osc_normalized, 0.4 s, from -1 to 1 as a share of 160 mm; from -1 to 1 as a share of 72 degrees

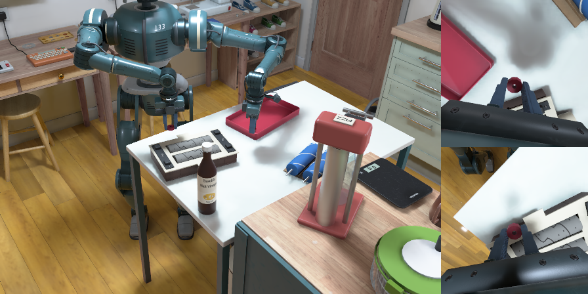R 372 111 102, 1 0 -100, -16 99 0, 27. L 377 434 100, 0 0 -100, 98 -20 0, 28. Base. Camera 1941 279 1099, -82 2 -57, 1 100 2

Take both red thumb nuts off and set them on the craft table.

[-0.575, 0.089, -0.124, -0.001, 0.003, -0.143, 1.00, -0.047, 0.263, -0.318, -0.001, 0.001, -0.098, 1.00, 0.000, 0.000, 0.000]
